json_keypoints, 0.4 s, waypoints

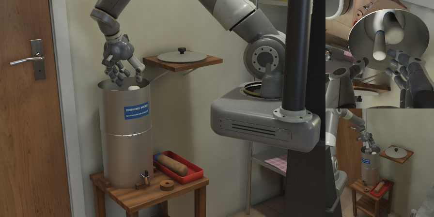R 662 -168 920, 1 -42 -91, 100 3 0, 59, tips 0 -42 176, 30 28 178, 0 40 178, -30 28 178. Base. Camera -351 1169 1356, 51 -80 -32, -84 -53 -3
{"arm": {"points": [661.0, -117.2, 1028.7, 622.3, -168.8, 920.1, 701.4, -166.8, 919.8], "thumb": [0.0, -42.4, 175.9], "index": [30.3, 28.0, 178.2], "middle": [0.0, 40.0, 178.1], "ring": [-30.3, 28.3, 177.8]}, "base": [0.0, 0.0, 0.000]}

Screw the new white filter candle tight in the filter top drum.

{"arm": {"points": [661.7, -143.2, 974.5, 622.9, -194.8, 865.9, 702.4, -192.8, 865.6], "thumb": [0.0, -42.6, 175.8], "index": [30.3, 28.4, 178.4], "middle": [0.0, 40.6, 178.1], "ring": [-30.3, 28.5, 177.7]}}
